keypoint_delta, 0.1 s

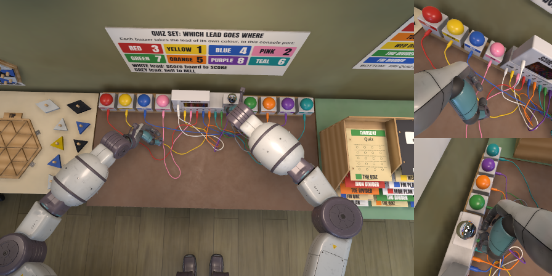R 114 1107 374, -52 75 40, 81 59 -6, 0, tips 25 45 134, 28 73 136, 9 56 78. L -205 1130 249, 76 64 -11, 40 -60 -69, 10, tips 24 -36 133, 26 -80 135, 9 -55 93. Base. Camera 1236, 1 98 22, 100 -1 0

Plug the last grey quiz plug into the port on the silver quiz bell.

R505492493493496501505505500t500492499i500507500m500500504 L500499500502498498498503504t500501500i499500501m500500500 B500500500
